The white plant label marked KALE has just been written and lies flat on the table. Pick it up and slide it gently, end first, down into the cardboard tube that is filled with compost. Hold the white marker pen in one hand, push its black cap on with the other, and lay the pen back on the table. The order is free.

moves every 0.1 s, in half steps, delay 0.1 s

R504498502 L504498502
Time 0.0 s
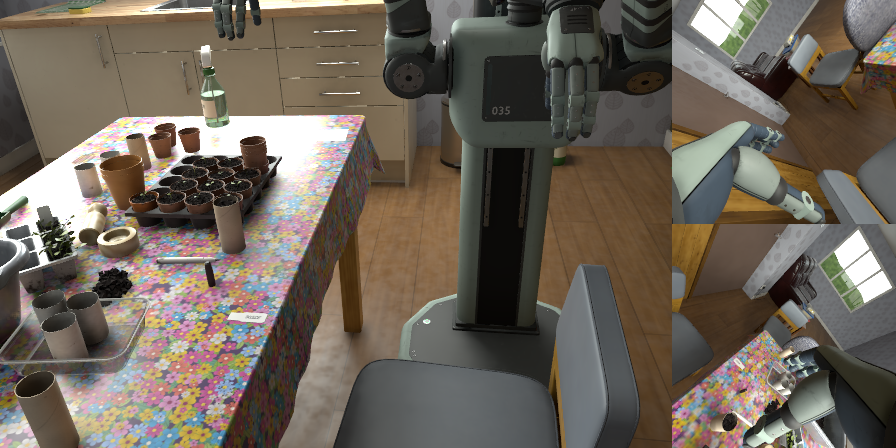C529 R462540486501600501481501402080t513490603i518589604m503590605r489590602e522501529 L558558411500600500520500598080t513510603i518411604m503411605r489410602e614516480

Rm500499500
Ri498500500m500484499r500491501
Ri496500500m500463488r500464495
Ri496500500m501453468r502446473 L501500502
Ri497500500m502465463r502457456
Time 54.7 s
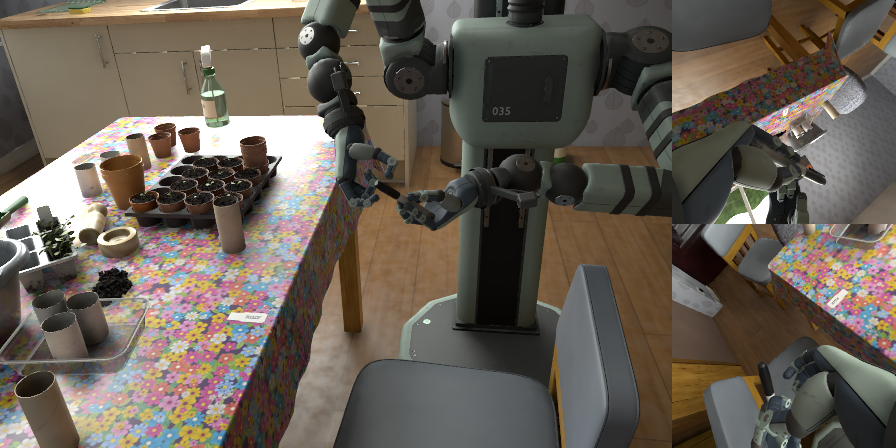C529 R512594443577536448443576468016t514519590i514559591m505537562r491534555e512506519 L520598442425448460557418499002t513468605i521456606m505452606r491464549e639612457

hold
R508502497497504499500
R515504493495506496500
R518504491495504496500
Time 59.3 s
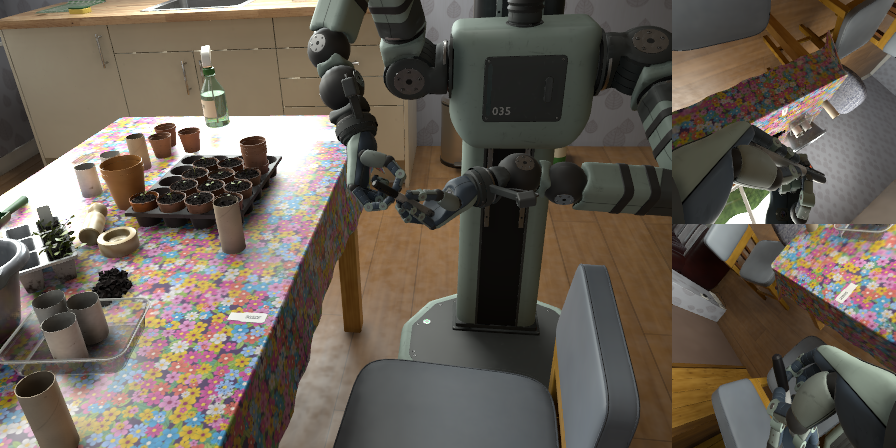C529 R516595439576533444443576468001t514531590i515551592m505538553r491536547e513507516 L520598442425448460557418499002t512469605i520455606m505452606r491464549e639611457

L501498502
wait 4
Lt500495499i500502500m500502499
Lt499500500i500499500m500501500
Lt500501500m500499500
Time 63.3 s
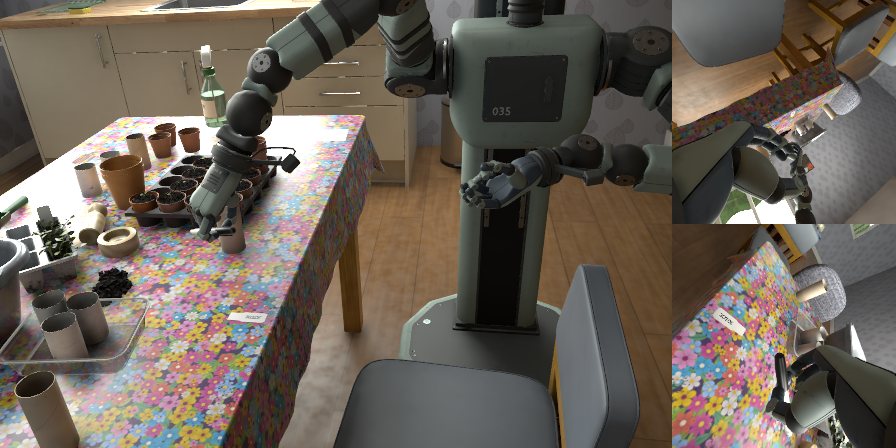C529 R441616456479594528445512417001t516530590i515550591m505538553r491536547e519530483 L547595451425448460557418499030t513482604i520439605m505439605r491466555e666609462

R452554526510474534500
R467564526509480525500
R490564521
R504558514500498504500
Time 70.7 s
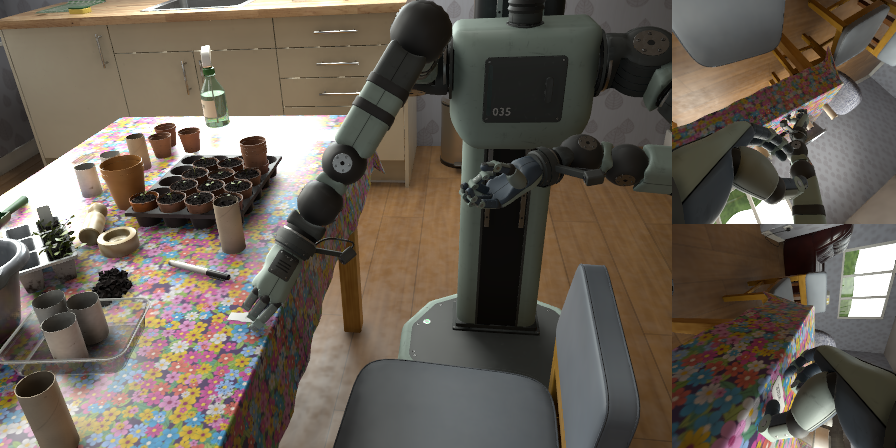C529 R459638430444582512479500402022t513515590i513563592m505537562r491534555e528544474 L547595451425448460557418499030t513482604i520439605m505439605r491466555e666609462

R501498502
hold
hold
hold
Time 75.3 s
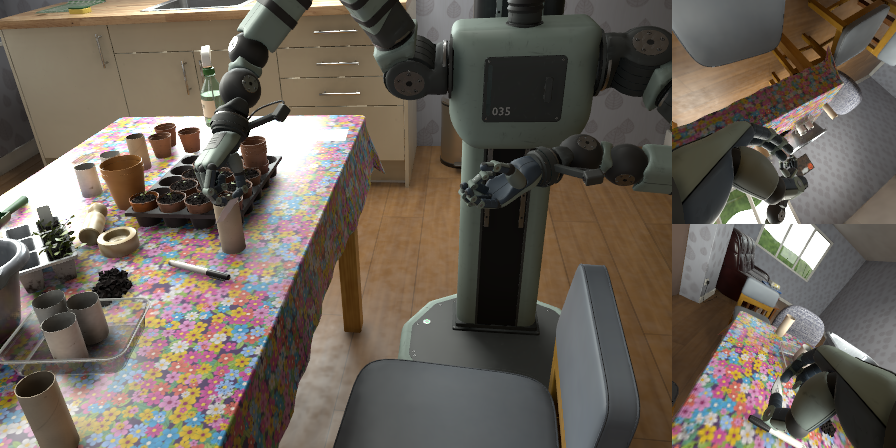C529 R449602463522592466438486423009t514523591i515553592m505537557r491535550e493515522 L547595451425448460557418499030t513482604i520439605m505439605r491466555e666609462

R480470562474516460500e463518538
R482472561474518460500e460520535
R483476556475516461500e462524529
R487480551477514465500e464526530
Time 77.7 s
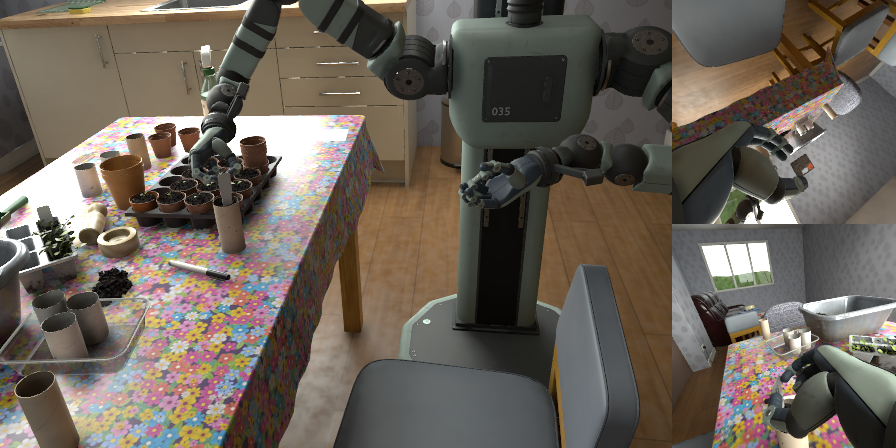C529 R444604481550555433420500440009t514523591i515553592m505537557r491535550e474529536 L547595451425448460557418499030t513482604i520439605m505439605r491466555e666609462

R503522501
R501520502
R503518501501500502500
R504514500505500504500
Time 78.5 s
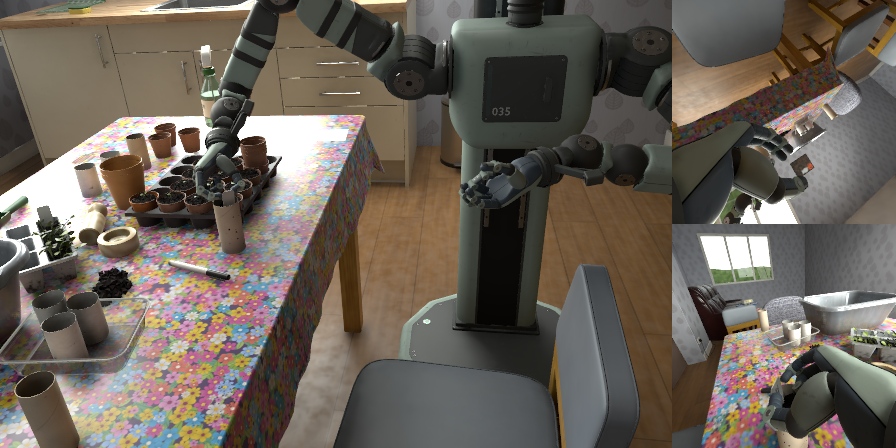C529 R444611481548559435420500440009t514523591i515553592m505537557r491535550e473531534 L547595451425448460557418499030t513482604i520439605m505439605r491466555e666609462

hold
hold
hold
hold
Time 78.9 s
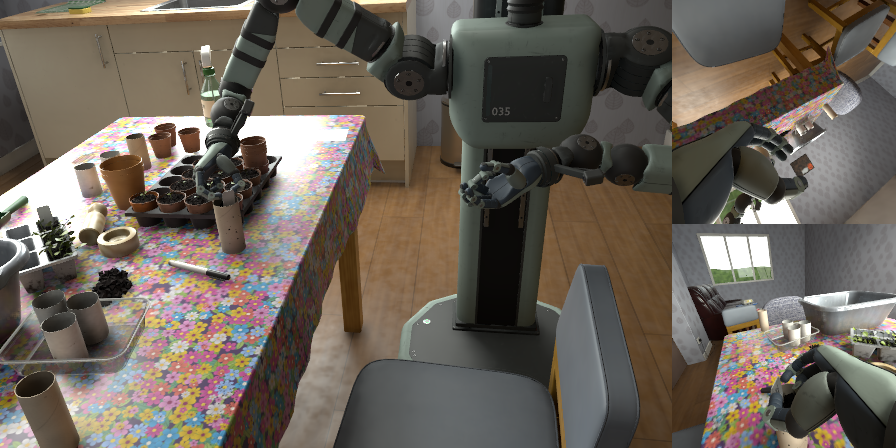C529 R444611481548559435420500440009t514523591i515553592m505537557r491535550e473531534 L547595451425448460557418499030t513482604i520439605m505439605r491466555e666609462

hold
hold
hold
hold
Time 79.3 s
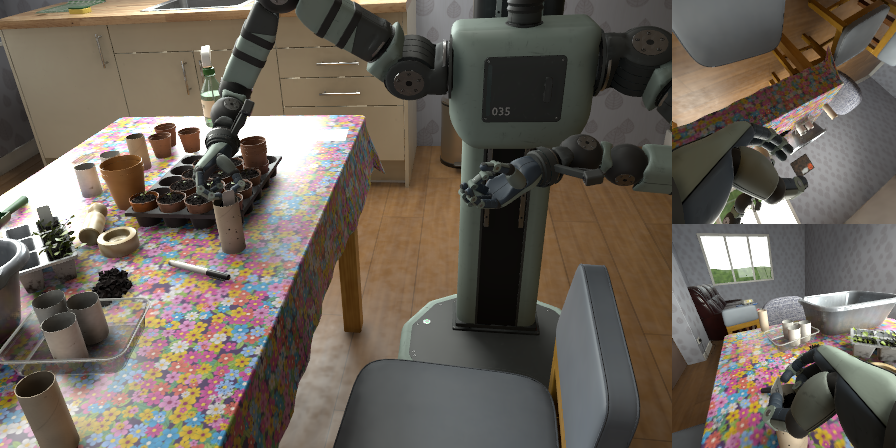C529 R444611481548559435420500440009t514523591i515553592m505537557r491535550e473531534 L547595451425448460557418499030t513482604i520439605m505439605r491466555e666609462

hold
Rt500501500i500497499
Rt500501500i500499500
Rt500499500i500501500
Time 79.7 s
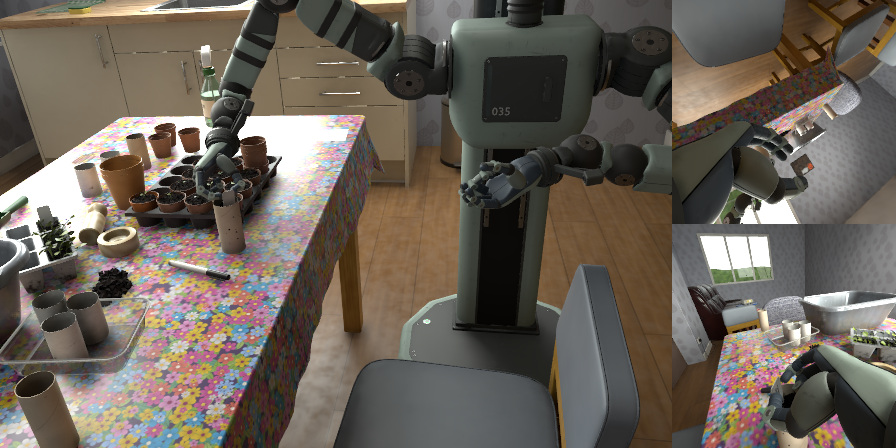C529 R444611481548559435420500440009t514523591i515553592m505537557r491535550e473531534 L547595451425448460557418499030t513482604i520439605m505439605r491466555e666609462

hold
Rt500498500i500502500
Rt499495500i499506500m500500503r500499502
Rt500494499i499508499m500500504r500499504
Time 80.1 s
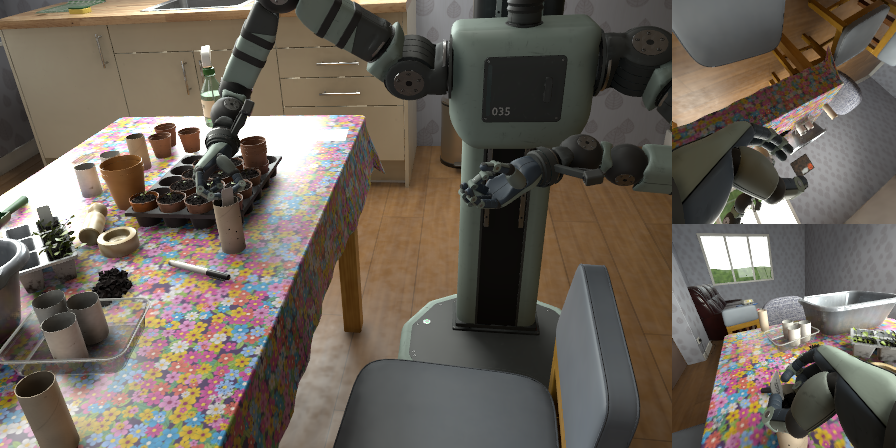C529 R444611481548559435420500440012t514521591i515555592m505537558r491534551e473531534 L547595451425448460557418499030t513482604i520439605m505439605r491466555e666609462

Rt500496499i499506499m500500504
Rt500499500r500500503
hold
R500492504m500500501
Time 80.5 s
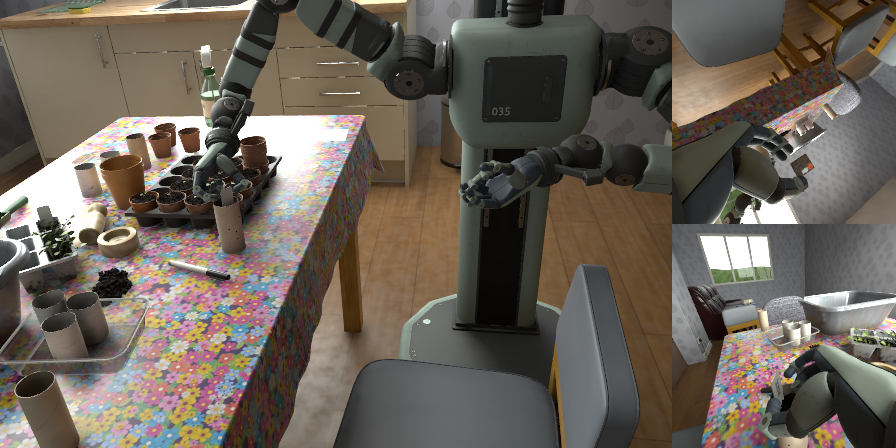C529 R444611481548559435420500440019t514517591i514561591m505537561r491534555e473531534 L547595451425448460557418499030t513482604i520439605m505439605r491466555e666609462

R495484510
R489472519
R483460525
R482448531
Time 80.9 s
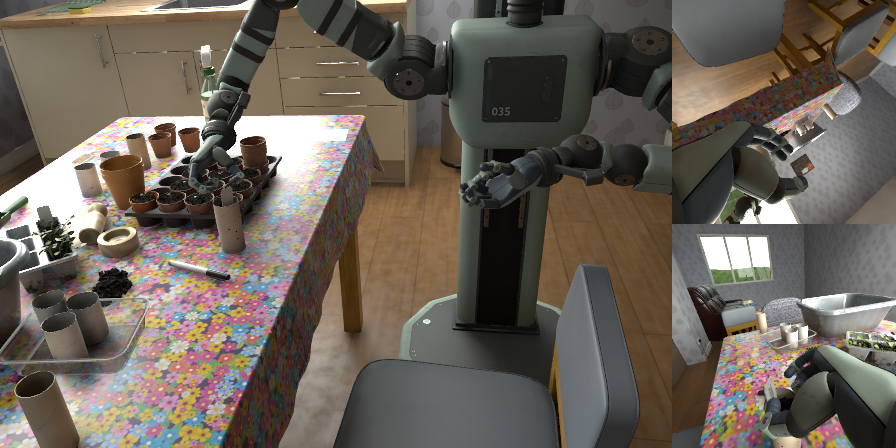C529 R441606484548559435420500440019t514517591i514561591m505537562r491534555e474529536 L547595451425448460557418499030t513482604i520439605m505439605r491466555e666609462

R479434535
R478426536
R478428533
R482438528
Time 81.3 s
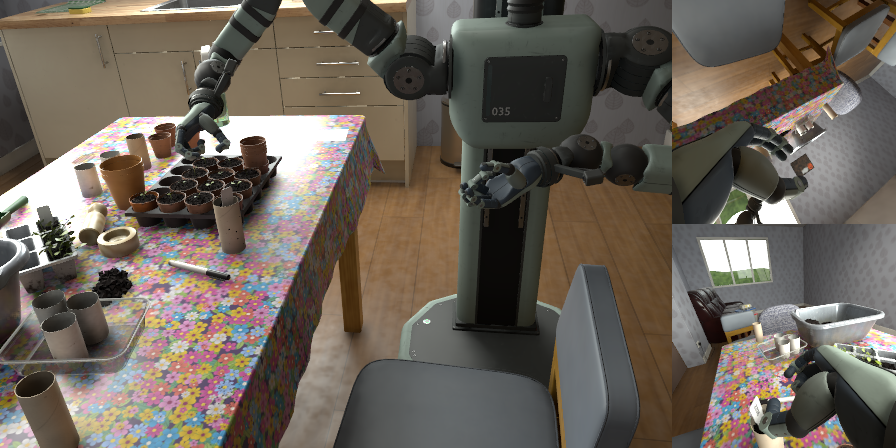C529 R436591491548559435420500440019t514517591i514561591m505537562r491534555e479523540 L547595451425448460557418499030t513482604i520439605m505439605r491466555e666609462

R486450523
R491466515
R498484508
hold
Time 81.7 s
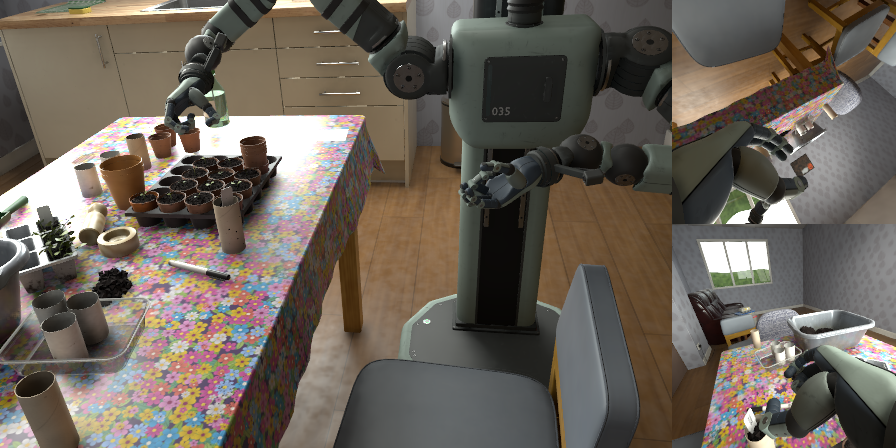C529 R434583495549559436420500440019t514517591i514561591m505537562r491534555e480522543 L547595451425448460557418499030t513482604i520439605m505439605r491466555e666609462

R503498501
hold
hold
hold
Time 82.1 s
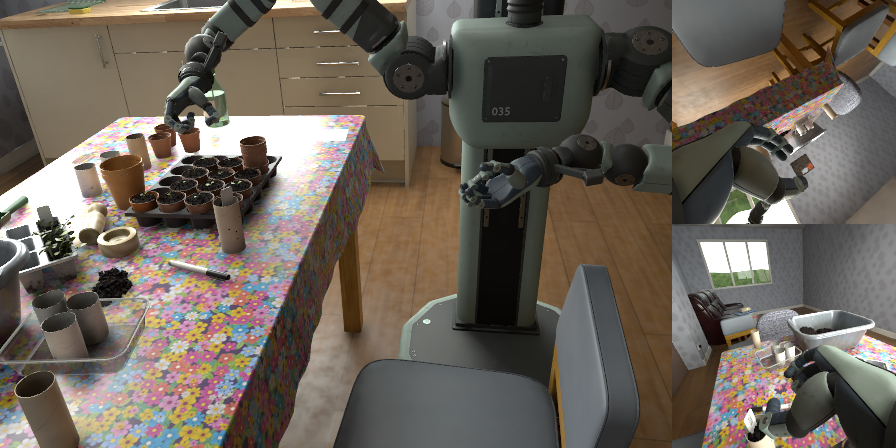C529 R434583495549559435420500440019t514517591i514561591m505537562r491534555e480521543 L547595451425448460557418499030t513482604i520439605m505439605r491466555e666609462

hold
hold
hold
hold
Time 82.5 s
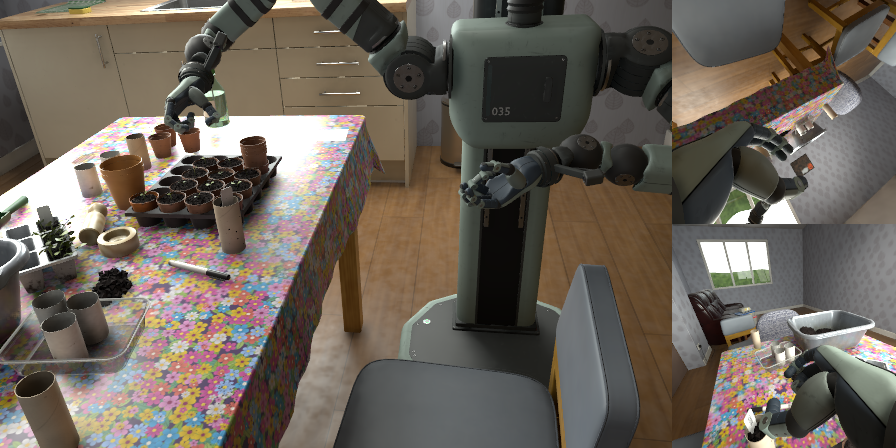C529 R434583495549559435420500440019t514517591i514561591m505537562r491534555e480521543 L547595451425448460557418499030t513482604i520439605m505439605r491466555e666609462

hold
hold
hold
hold
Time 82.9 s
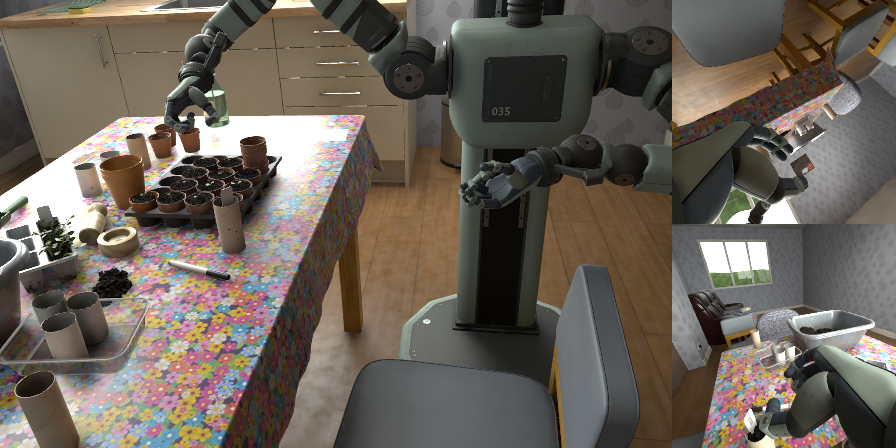C529 R434583495549559435420500440019t514517591i514561591m505537562r491534555e480522543 L547595451425448460557418499030t513482604i520439605m505439605r491466555e666609462

hold
hold
hold
hold
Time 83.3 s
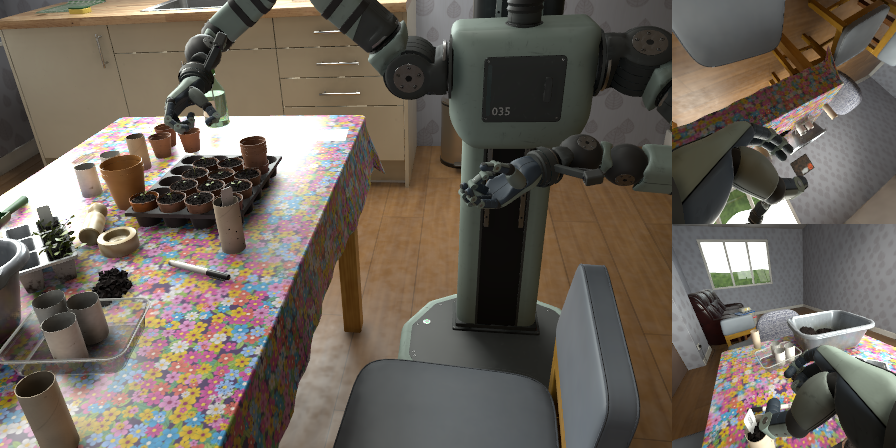C529 R434583495549559435420500440019t514517591i514561591m505537562r491534555e480522543 L547595451425448460557418499030t513482604i520439605m505439605r491466555e666609462

hold
hold
hold
hold
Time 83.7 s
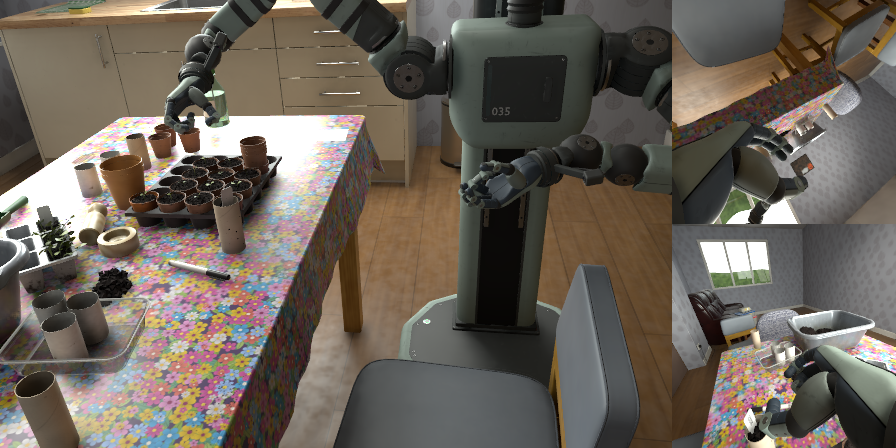C529 R434583495549559435420500440019t514517591i514561591m505537562r491534555e480522543 L547595451425448460557418499030t513482604i520439605m505439605r491466555e666609462

hold
hold
hold
hold
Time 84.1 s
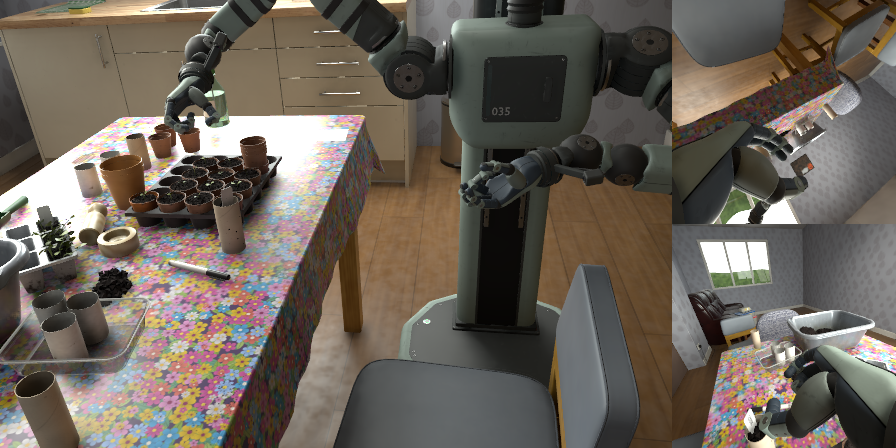C529 R434583495549559435420500440019t514517591i514561591m505537562r491534555e480522543 L547595451425448460557418499030t513482604i520439605m505439605r491466555e666609462

done
